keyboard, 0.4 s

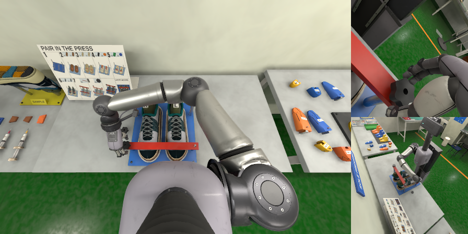R -216 514 95, 0 100 0, 2 0 -100, 45, tips 12 10 105, 20 67 105, 5 67 106, -9 34 55. Base. Head 0 66. Camera 1441, 0 91 41, 100 0 0

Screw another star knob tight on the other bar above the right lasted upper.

> x13 thumb 0 3 0 index 0 -6 0 middle 0 -7 -1
